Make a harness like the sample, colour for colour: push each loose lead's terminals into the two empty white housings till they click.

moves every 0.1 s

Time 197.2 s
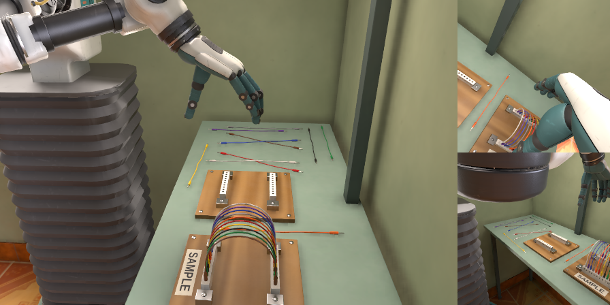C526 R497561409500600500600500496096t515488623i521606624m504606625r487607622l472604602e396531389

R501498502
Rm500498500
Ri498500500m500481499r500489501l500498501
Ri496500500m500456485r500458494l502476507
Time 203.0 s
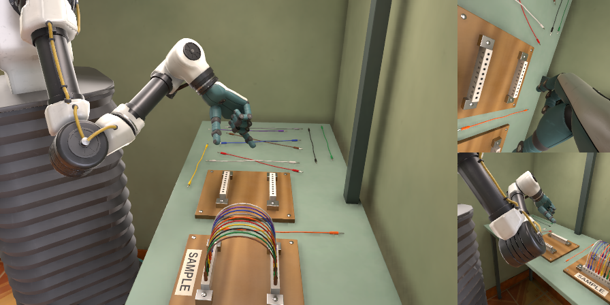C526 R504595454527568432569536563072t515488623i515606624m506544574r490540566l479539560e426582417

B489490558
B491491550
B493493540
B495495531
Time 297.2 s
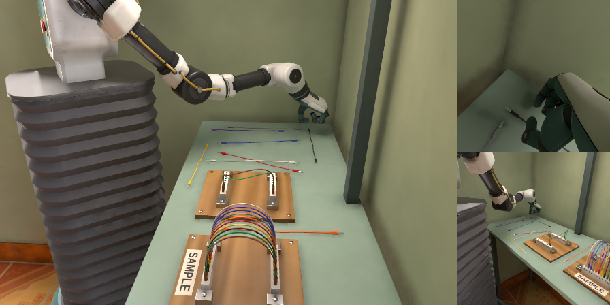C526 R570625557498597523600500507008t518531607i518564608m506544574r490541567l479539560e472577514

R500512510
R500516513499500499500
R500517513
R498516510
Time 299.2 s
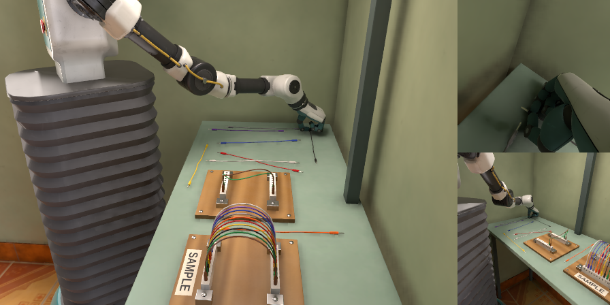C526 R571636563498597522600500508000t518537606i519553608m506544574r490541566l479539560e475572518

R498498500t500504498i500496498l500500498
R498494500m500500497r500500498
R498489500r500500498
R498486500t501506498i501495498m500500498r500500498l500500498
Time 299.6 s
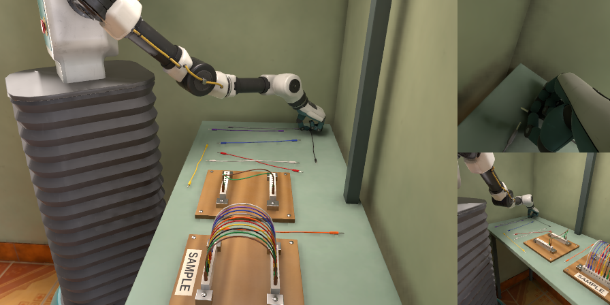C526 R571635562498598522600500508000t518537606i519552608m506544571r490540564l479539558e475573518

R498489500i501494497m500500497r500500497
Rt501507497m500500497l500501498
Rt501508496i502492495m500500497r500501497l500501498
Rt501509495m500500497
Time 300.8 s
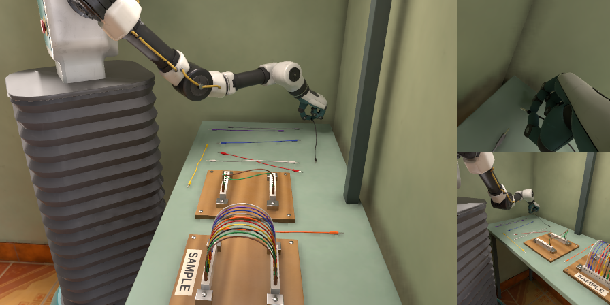C526 R571623560503598520599494514000t518538606i520552608m506545564r490543557l479541552e472576516

R498463488495488489500
R497464486494488488500
R496465484493488487500t503514492i502488491m500500499
R497464482492488487500t503513493i502489492l500500499
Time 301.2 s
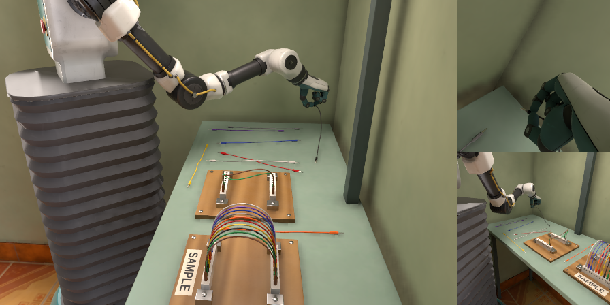C526 R571610555514598514594482529000t518538606i520552608m506545563r490543556l478541551e468581512

R497464480492489487500t502512493i502489492
R498463478491490487500
R497463476490490487500t502514492i503488492
R497462475490491488500t502513492i503489492
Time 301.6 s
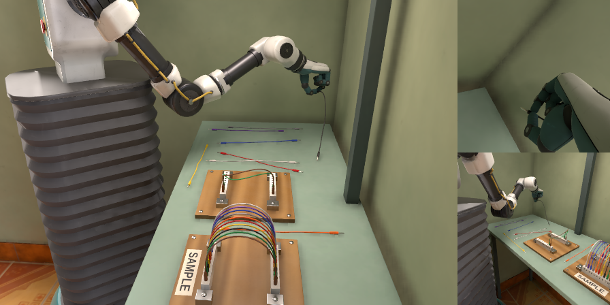C526 R571593545533594505582469548000t518538607i519552608m506545562r489543556l478541551e467584506

R495463476490492488500t502512493
R495465474489493488500
R494470471489495489500
R494475465489498491500
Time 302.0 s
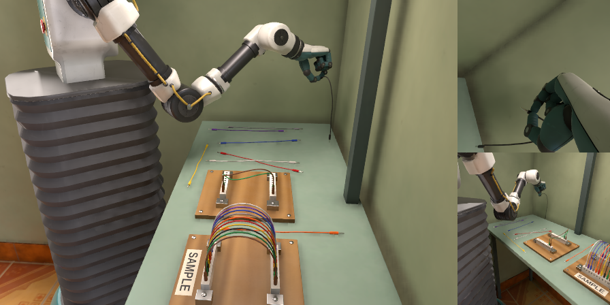C526 R570580533549587495571464561000t518537607i519552608m506545562r489543556l478541551e467586498

R494480459489501492500
R495484454489503493500
R495485451489505494500
R495486450488506495500
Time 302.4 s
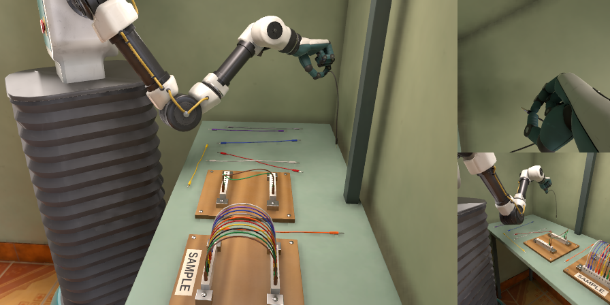C526 R569573514557580480569467564000t518537607i519552608m506545562r489543556l478541551e467588484

R495487451486506496500
R495488450485506496500
R496489450484507496500
R496492450484507498500
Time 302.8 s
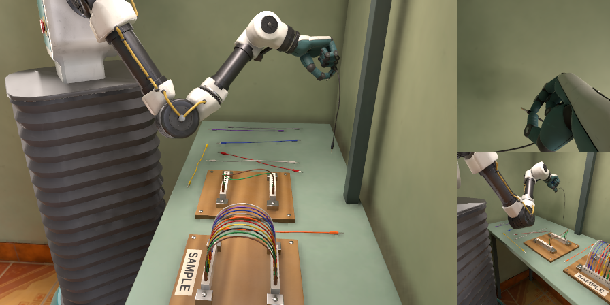C526 R567568493559570460573476564000t518537607i519552608m506545562r489543556l478541551e467586466

R498494451483507499500
R499495451482507500500
R499497451482507501500
R499496457484506501500
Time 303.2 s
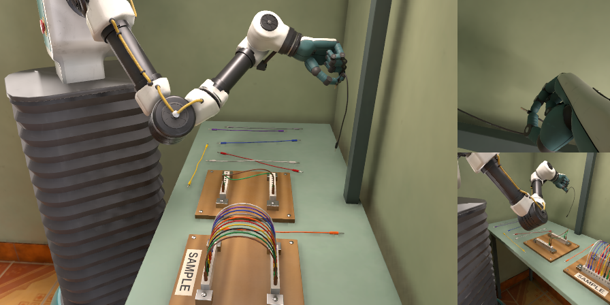C526 R567566472554558439579491561000t518537607i519552608m506545562r489543556l478541551e467579448

R500496467487505501500
R500496480492503501500
R499498492
R499498499
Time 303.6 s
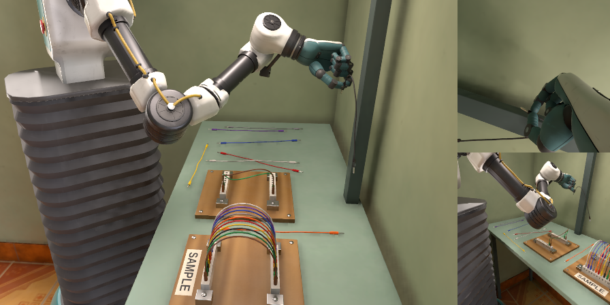C526 R567565461550550430582499558000t518537607i519552608m506545562r489543556l478541551e467574440

hold
hold
hold
hold
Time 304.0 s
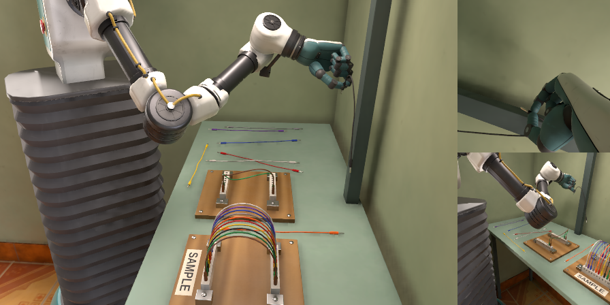C526 R567565461550550430582499558000t518537607i519552608m506545562r489543556l478541551e467574440

R499499502
hold
hold
hold
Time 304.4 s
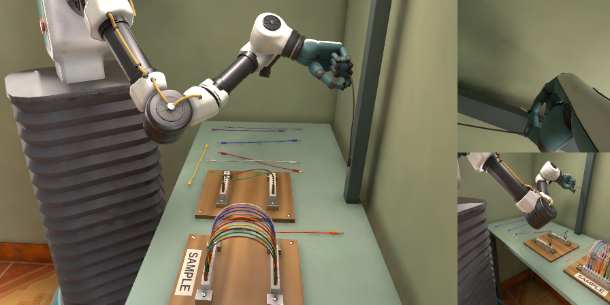C526 R567566462550550430582499558000t518537607i519552608m506545562r489543556l478541551e467574440

B499501501
B490505508
B477511519
R495495501499500499500 B467516528
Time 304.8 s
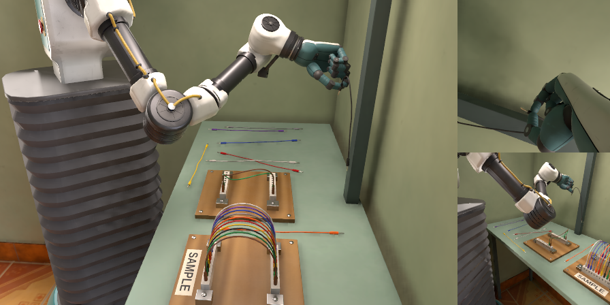C526 R565567466552551431580500560000t518537607i519552608m506545562r489543556l478541551e464574441

B466517528
B474513520
B488505509
hold
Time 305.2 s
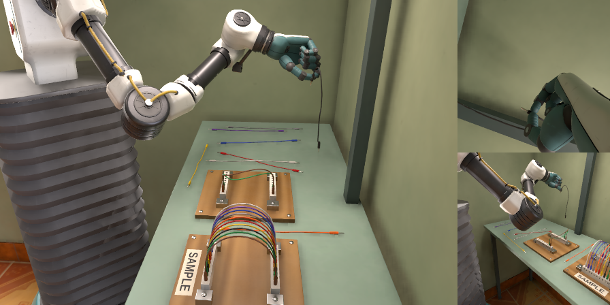C526 R552564475557549434576499565000t518537607i519552608m506545562r489543556l478541551e456575445

hold
hold
hold
hold
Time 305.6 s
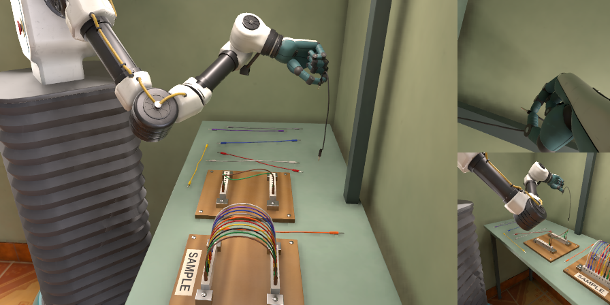C526 R557566475556550434576500565000t518537607i519552608m506545562r489543556l478541551e457575445

hold
hold
hold
hold
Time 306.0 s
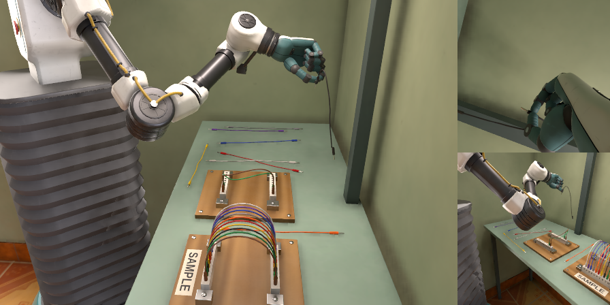C526 R555565475556550434576499565000t518537607i519552608m506545562r489543556l478541551e456575445

hold
hold
hold
R498513500
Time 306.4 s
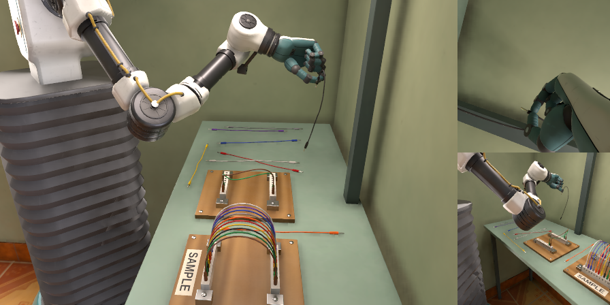C526 R555565475556550434576500565000t518537607i519552608m506545562r489543556l478541551e457575445

R497530498500501500500
R494544496t501514492i503488492
R489548495500501500500t501512493i502489493
R482549494499502500500
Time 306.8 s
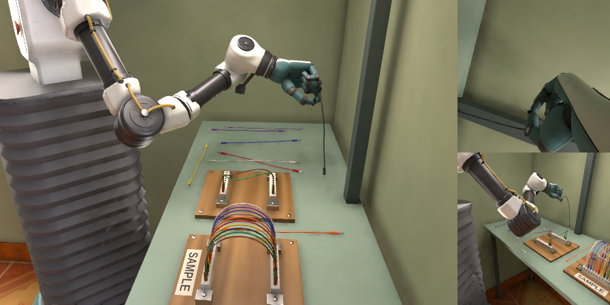C526 R553581473555550433577500564000t518538607i519552608m506545562r489543556l478541551e448580445

R476545492499502500500
R469538489498503500500i502489492
R462532485498505500500
R457525482498507500500t502513492i502488491
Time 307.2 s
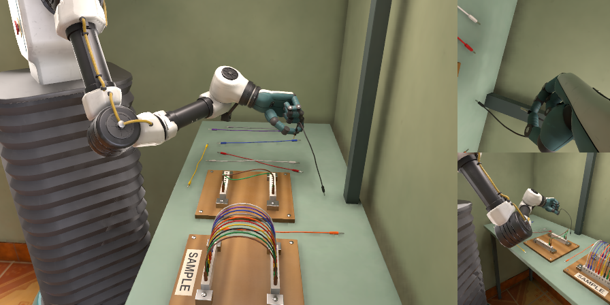C526 R543597469553549430579501561000t518538607i519552608m506545562r489543556l478541551e435583440

R454521480498507499500t502516490i503486489
R452516481497506498500t503518488i504484487
R450513482497506498500t503520486i504482485
R449508485497505497500t504522484i505480483
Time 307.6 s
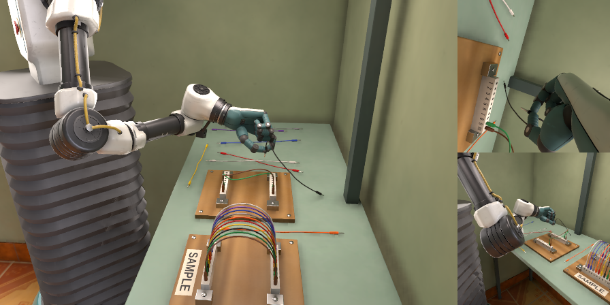C526 R521606460547545424585501553000t518538606i519552608m506545562r489543556l478541551e419580432

R448505488497504497500t504524482i506478481
R450502491497503497500
R455500492496503496500
R467503492495502496500
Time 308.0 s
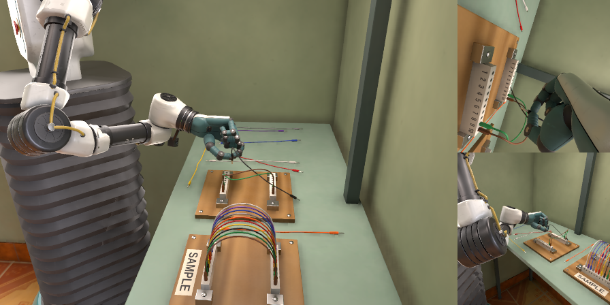C526 R501607455546539420587498549000t518538607i519552608m506545562r489543556l478541551e402576428

R480509492494501497500
R494515492494499498500t503523484i505480483
R503519493494499499500t502519487i504483486m500501499r500501499l500501500
R506519494496499499500t501515491i503486490m500501498r500501498l500501499
